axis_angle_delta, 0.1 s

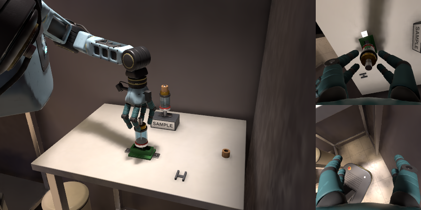R 281 -193 818, 49 38 -78, 46 -88 -14, 112, tips 19 -66 131, 19 66 131, -19 66 131, -19 -66 131. L 363 185 986, 0 0 -100, 85 53 0, 42, tips 18 29 131, 19 -29 131, -19 -29 131, -19 29 131. Base. Camera 139 -546 1401, 34 84 -42, 93 -38 -2

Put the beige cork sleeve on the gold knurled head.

right position: 0.0 0.0 0.0; rotation: 0.31 -0.95 -0.02 0.1
left position: 0.8 -0.6 1.1; rotation: -0.15 -0.19 0.97 7.6; gripper: 4.3; thumb: 0.0 0.0 0.0; index: 0.0 -0.1 0.0; middle: 0.0 0.1 0.0; ring: 0.0 0.0 0.0
base: 0.0 0.0 0.0
